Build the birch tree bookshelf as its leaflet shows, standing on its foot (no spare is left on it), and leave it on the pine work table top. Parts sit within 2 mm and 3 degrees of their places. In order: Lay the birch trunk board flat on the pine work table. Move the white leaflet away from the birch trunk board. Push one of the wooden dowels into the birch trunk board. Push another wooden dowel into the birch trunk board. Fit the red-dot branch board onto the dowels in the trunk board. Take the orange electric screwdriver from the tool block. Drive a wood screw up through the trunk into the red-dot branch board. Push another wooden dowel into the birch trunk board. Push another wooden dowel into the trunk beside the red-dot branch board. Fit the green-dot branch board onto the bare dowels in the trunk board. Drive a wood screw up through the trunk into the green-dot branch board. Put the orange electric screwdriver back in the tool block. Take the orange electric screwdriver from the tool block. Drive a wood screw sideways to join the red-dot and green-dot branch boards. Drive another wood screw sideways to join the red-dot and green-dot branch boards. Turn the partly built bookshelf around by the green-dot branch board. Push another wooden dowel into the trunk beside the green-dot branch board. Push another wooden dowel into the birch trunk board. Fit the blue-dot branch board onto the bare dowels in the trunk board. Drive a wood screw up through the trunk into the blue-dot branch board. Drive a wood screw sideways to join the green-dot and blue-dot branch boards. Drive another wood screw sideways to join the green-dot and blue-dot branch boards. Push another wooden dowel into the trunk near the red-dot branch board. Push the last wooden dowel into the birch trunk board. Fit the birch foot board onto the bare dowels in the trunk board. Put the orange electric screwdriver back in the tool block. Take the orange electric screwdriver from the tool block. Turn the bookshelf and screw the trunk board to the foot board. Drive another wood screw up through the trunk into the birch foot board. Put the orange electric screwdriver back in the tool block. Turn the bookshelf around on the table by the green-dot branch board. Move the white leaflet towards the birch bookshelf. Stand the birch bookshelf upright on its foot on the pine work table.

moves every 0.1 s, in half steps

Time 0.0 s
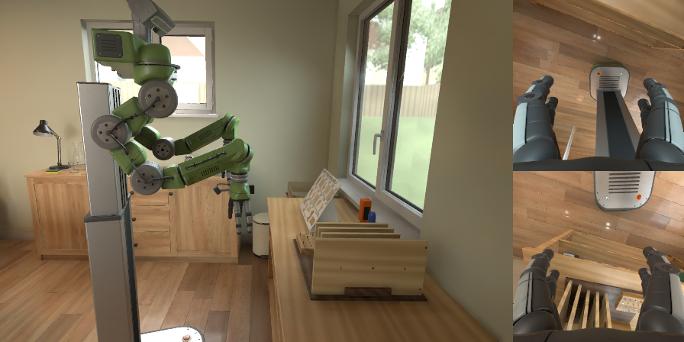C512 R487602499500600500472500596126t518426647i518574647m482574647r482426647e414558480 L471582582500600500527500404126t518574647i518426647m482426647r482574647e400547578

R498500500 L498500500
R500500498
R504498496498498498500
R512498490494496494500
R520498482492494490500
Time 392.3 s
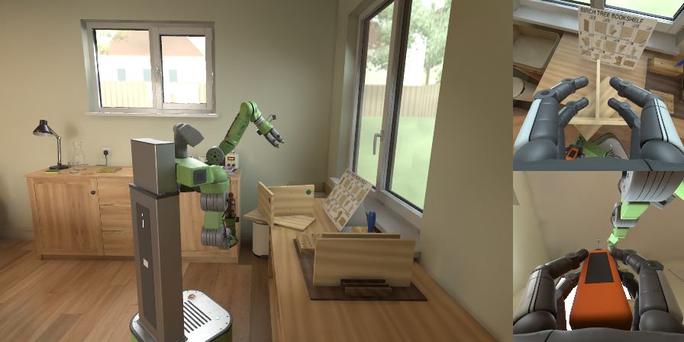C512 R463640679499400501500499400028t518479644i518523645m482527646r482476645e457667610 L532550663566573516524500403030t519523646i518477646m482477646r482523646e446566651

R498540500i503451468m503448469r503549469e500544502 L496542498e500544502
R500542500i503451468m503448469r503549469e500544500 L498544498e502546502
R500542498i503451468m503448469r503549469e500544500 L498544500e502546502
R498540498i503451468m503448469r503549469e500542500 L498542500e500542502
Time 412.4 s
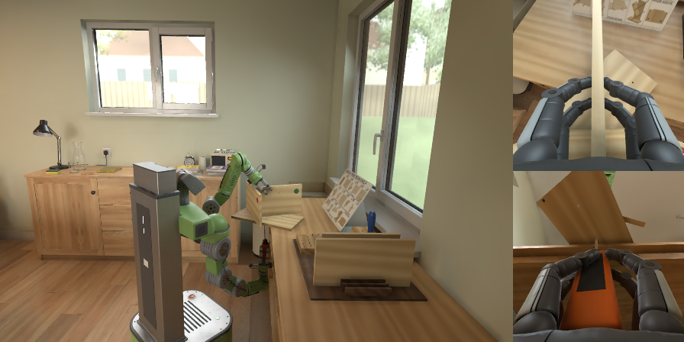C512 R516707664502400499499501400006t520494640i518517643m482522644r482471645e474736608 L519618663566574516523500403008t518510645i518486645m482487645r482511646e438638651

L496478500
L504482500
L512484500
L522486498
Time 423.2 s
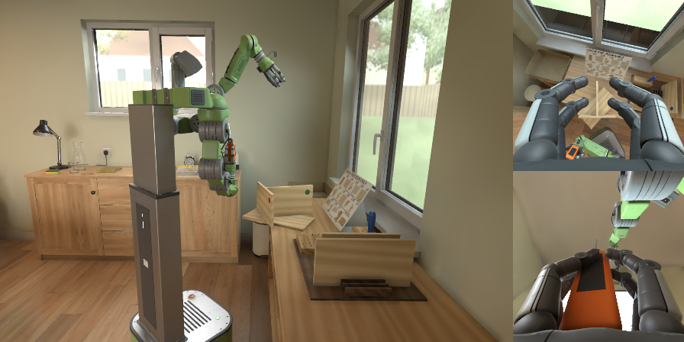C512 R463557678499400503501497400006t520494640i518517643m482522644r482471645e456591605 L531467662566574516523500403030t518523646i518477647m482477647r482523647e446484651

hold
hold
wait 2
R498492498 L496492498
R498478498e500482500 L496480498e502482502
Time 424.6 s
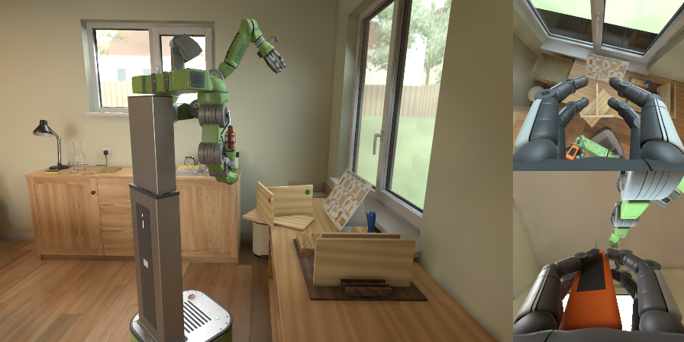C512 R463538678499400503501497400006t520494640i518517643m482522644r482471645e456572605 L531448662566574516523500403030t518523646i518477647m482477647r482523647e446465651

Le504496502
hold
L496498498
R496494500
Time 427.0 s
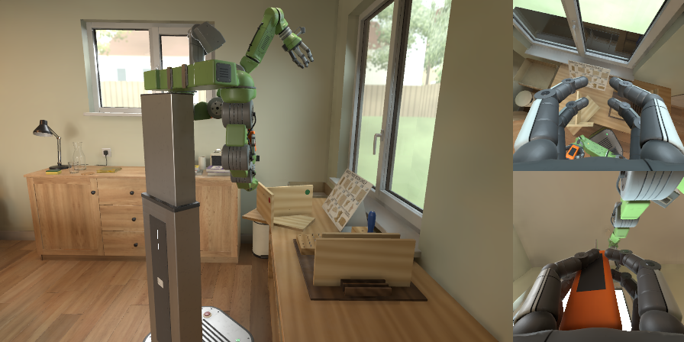C512 R493537639499400503501497400006t520494640i518517643m482522644r482471645e486571566 L560448623566574516523500403030t518523646i518477647m482477647r482523647e475465611

hold
hold
hold
hold
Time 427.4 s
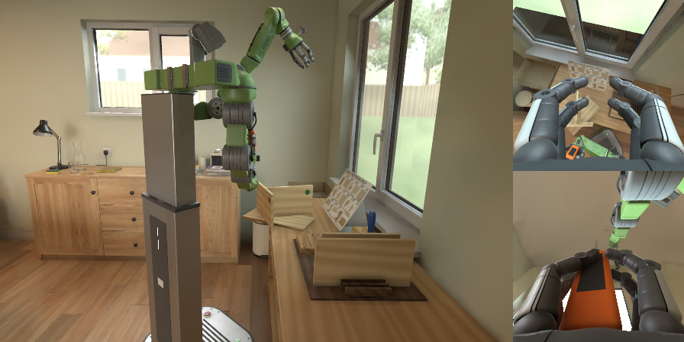C512 R493537639499400503501497400006t520494640i518517643m482522644r482471645e486571566 L561448623566574516523500403030t518523646i518477647m482477647r482523647e476465611

R520486498502506508500 L492512518508506502500
R548474494506512516500 L490528534516512504500
R572466490510516522500 L488542552522518506500
R586462490510518528500 L484548564528520508500
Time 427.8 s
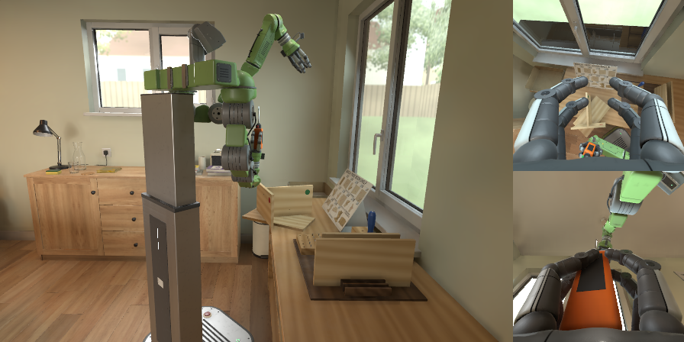C512 R505533637512401497493502400006t520494640i518517643m482522644r482471645e487570567 L559454632565573519514513402030t518523646i518477647m482477647r482523647e476471615

R592462488510520530500 L480552570530522510500
R592464484512520532500 L476552568530522510500
R592470478514520532500 L474550566530522512500
R594476472516518532500 L474550564530522512500
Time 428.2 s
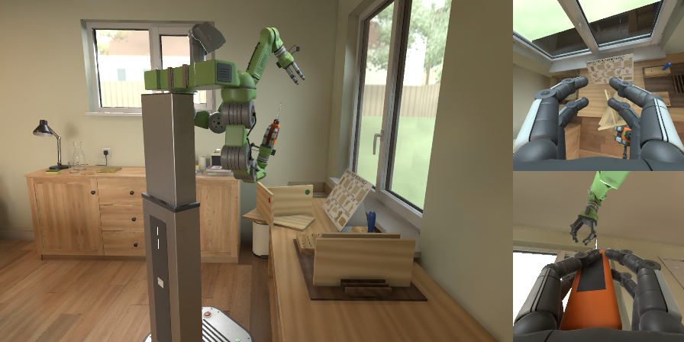C512 R526526634532406486477507403006t520494640i518517643m482522644r482471645e489567569 L554465647563573525496535406030t518523646i518477647m482477647r482523647e476484622

R594484466516518530500e510492510 L474550564528522512500e478542530
R594490462516518530500 L474552564528522512500
R592498456516518532500 L470552566530520514500
R590500452518518532500 L470550564530520514500
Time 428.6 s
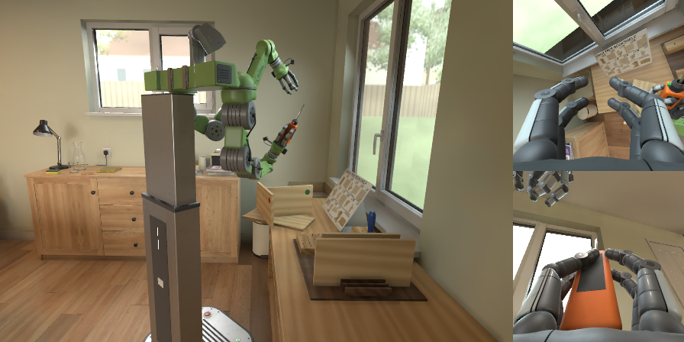C512 R546526625549418471463511408006t520495640i518517643m482522644r482471645e492566571 L549476661561573530478553418030t518523646i518477647m482477647r482523647e473495628

R588508448520518530500 L468550562528522514500
R586514444520518530500 L466550562528522514500
R582520440520518530500 L464550562528522516500
R578526438522518530500e522488506 L464550558528522516500e478544526
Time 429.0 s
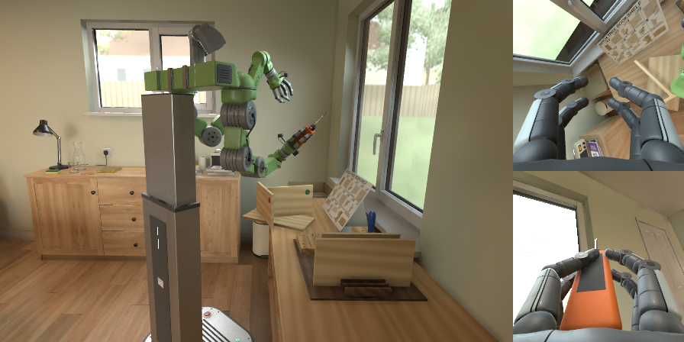C512 R565530614560435453449514415006t520495640i518517643m482522644r482471645e496565572 L542487674559573535459565435030t518523646i518477647m482477647r482523647e470507635

R576530436524516528500 L464550558528520516500
R572534434524516528500 L462550556528520516500
R568540434524516528500 L460550556526522518500
R566542436524516528500 L458550556526522518500
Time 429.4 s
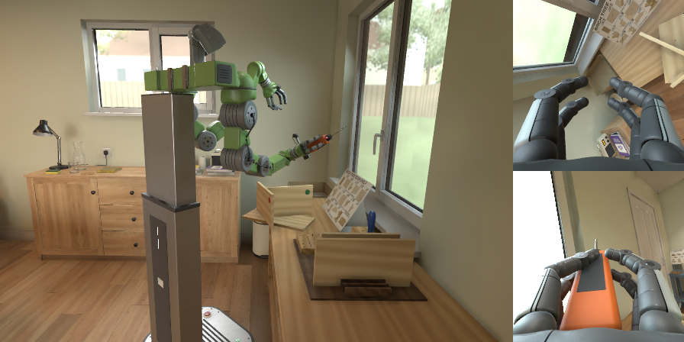C512 R581539600564456437436516425006t520495640i518517643m482522644r482471645e501564572 L534498687557572540443570457030t518523646i518477647m482477647r482523647e465518640

R560542436526516526500 L458550556526520518500
R556544436526516526500 L458550554526520518500
R552546440528516526500 L456548552526522518500
R548548442528516524500 L454548550526522520500
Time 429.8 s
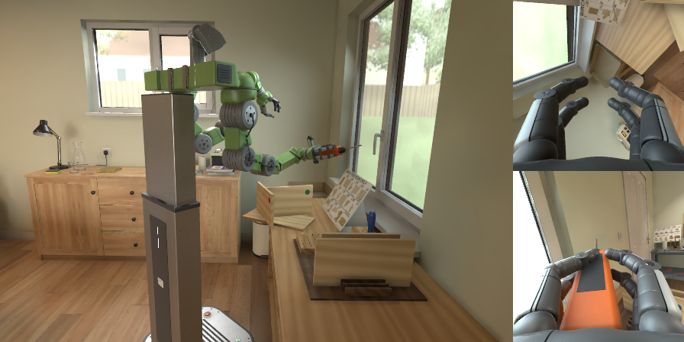C512 R593550587562481424425516436006t520495640i518517643m482522644r482471645e507563573 L526509698554571545429567480030t518523646i518477647m482477647r482523647e460529645

R542548446528514524500 L452546548526520520500
R536544450528512522500 L454544544524518518500
R520526470518508514500 L470528528516512512500
hold
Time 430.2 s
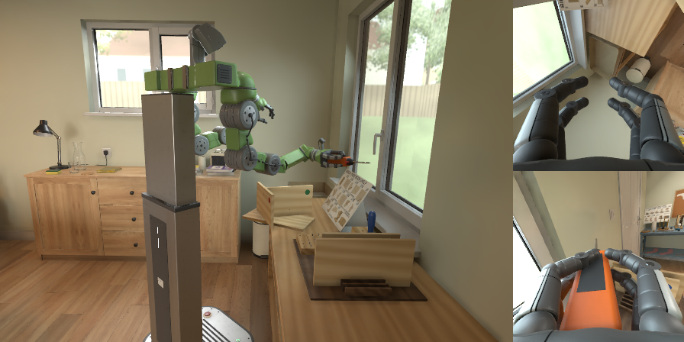C512 R600558579557500418419515444006t520495640i518517643m482522645r482471645e512562572 L519517706552570549421561498030t518523646i518477647m482477647r482523647e456538648

R498498498
R498496498502500500500
hold
hold
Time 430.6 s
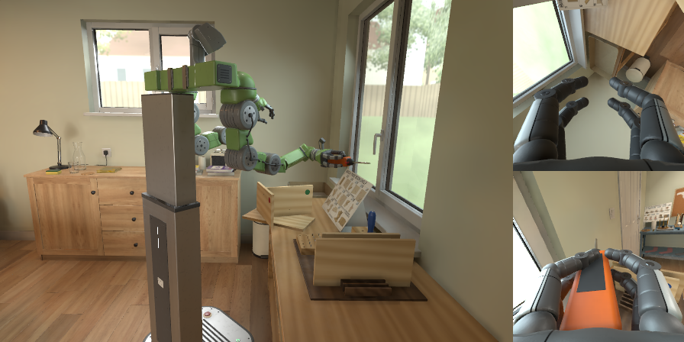C512 R600558579557501418419515444006t520495640i518517643m482522645r482471645e513562573 L519516706552570549421561498030t518523646i518477647m482477647r482523647e456538648

hold
hold
hold
R498496496 L496500496
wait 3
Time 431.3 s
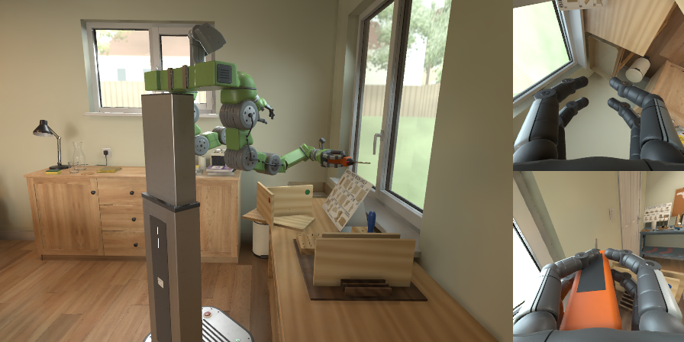C512 R600558579557501418419515444006t520495640i518517643m482522645r482471645e513562572 L519517706552570549421561498030t518523646i518477647m482477647r482523647e456538648

R510516484512506508500 L478518518510508508500
R522536468524512518500 L458538538520518516500
R526542462530514520500 L450550546526520520500
R522542468532512520500 L448548544526520522500
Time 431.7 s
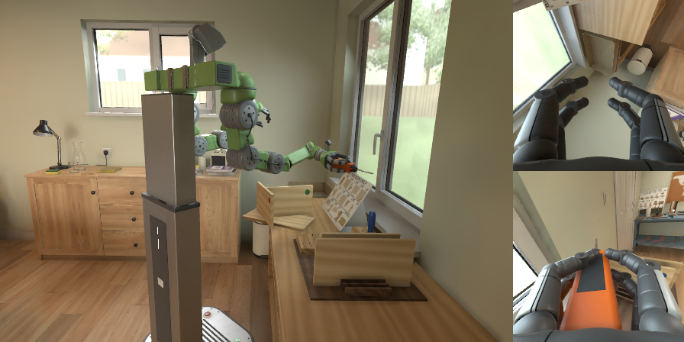C512 R604565574550517415414514452006t520495640i518517643m482522645r482471645e517560572 L512523712550569552416552512030t518523646i518477647m482477647r482523647e452545650

R518540472532512520500 L446548542524520522500
R516536476532512518500 L446546540524520522500
R514534482534512516500 L446548538524520524500
R512532486534512516500 L446548536524520524500
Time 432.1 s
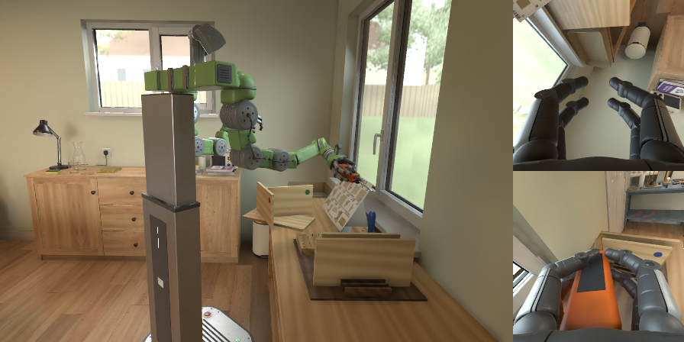C512 R608574569539543418408512462006t520495640i518517643m482522645r482471645e523557572 L501534721547567557412534533030t518523646i518477647m482477647r482523647e445555651

R510532490534512518500 L444546536524520524500
R510530494536512516500 L444546534522518524500
R510528496536512514500 L446544532522518522500
R510526500536512514500 L452538526520516520500
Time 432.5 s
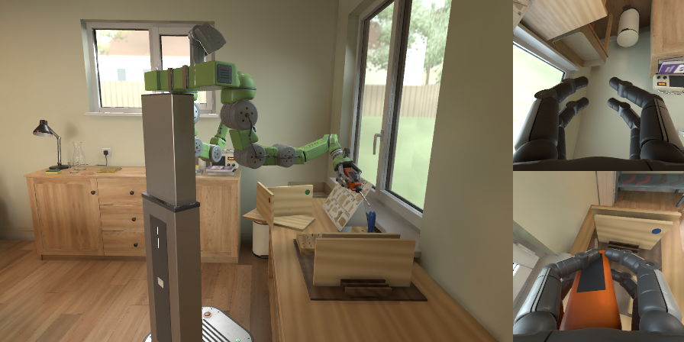C512 R610582568525566429404509473006t520495640i518517643m482522645r482471645e530551570 L490544729544565561414512550030t518523646i518477647m482477647r482523647e438564650

R510524502536510512500 L462528520514512516500
R512524504536510510500 L474518512510508512500
R514524506536510510500 L488508504
R516522506538510510500 L494502500
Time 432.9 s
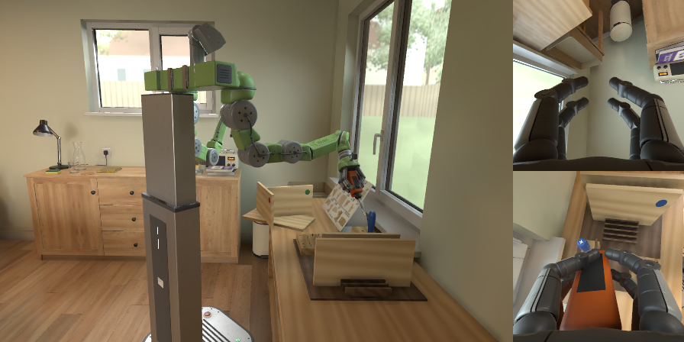C512 R613589569514583446402505483006t520495640i518517643m482522645r482471645e536546567 L484548732543564564417500556030t518523646i518477647m482477647r482523647e435568649

R518520506538510510500
R520520506538510508500
R522518508538508506500
R524516508538508506500
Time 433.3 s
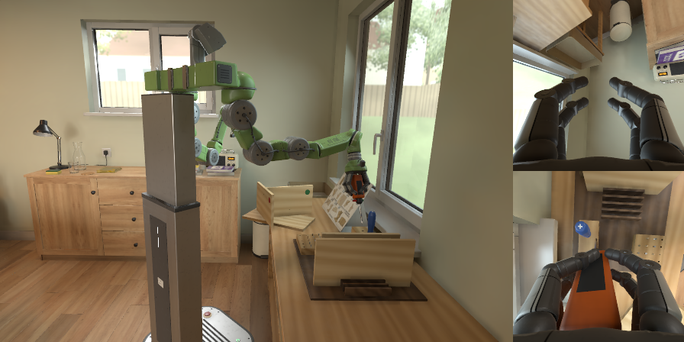C512 R616594572505594467400502490006t520495640i518517643m482522645r482471645e542543562 L484548732543564564417500556030t518523646i518477647m482477647r482523647e435568649

R528512506538508504500
R530510504538508504500
R530508502536508502500
R526506502534506502500
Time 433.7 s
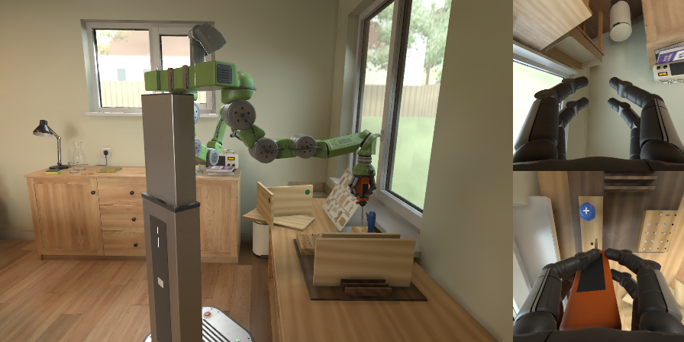C512 R624598574500600496400499497006t520495640i518517643m482522645r482471645e549539556 L484548732543564564417500556030t518523646i518477647m482477647r482523647e435568649

R518502500526504500500
R512498500516504498500
R504496500508502498500 L496500500
hold
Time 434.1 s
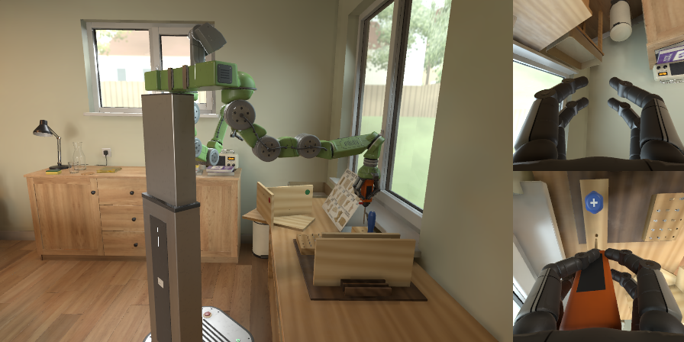C512 R627599575499600509400499500006t520495640i518517643m482522645r482471645e552539553 L485548732543564564417500556030t518523646i518477647m482477647r482523647e435568649

hold
hold
hold
R496502500
R496510500
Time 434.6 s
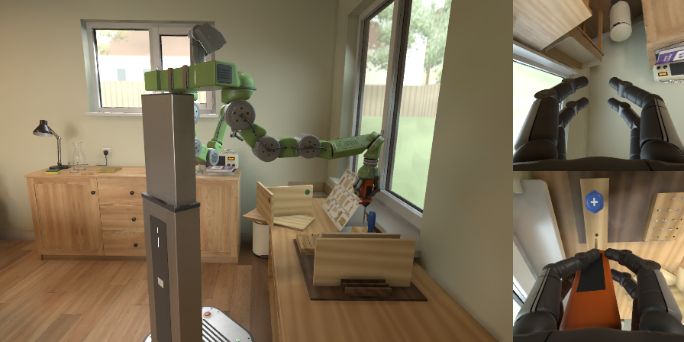C512 R627599575499600510400499500006t520495640i518517643m482522645r482471645e551539553 L485548732543564564417500556030t518523646i518477647m482477647r482523647e435568649

R496518500
R496520500
R494520500
R496518500
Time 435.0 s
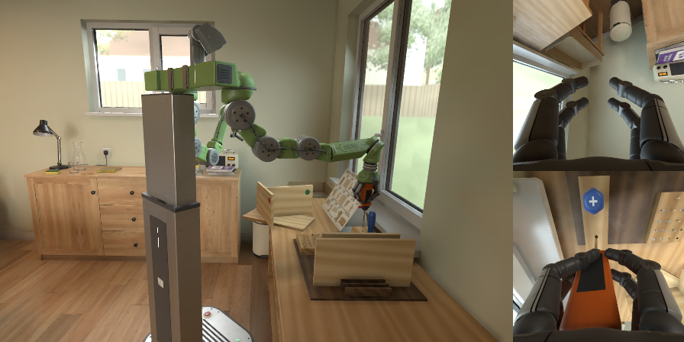C512 R627604575499600510400499500006t520495640i518517643m482522645r482471645e551541553 L485548732543564564417500556030t518523646i518477647m482477647r482523647e435568649

R496516498
R496514498500500498500
R496510500
R496510500
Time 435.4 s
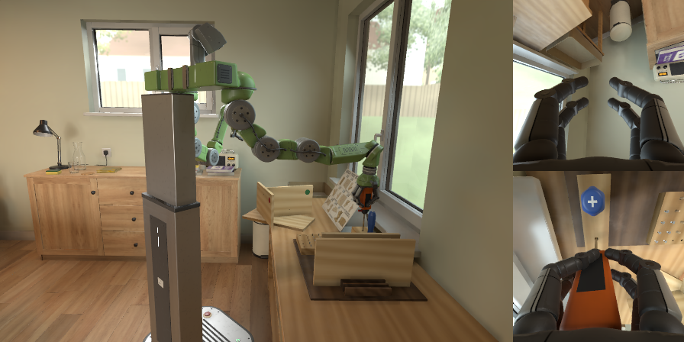C512 R627608575499600510400500500006t520495640i518517643m482522645r482471645e551543553 L485548732543564564417500556030t518523646i518477647m482477647r482523647e435568649

R496506500
R496506500
R496504500
hold
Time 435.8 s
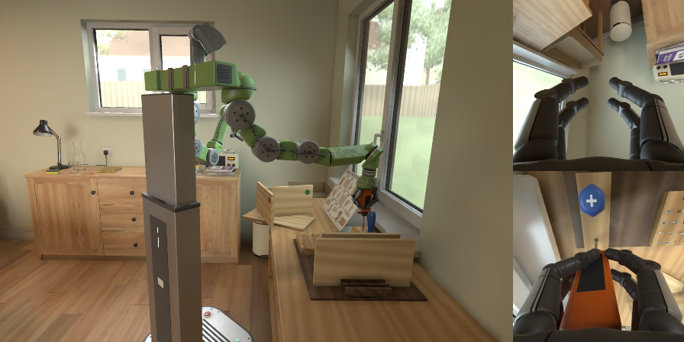C512 R627611575500600510400500500006t520495640i518517643m482522645r482471645e551544553 L485548732543564564417500556030t518523646i518477647m482477647r482523647e435568649

R498498500
hold
hold
hold
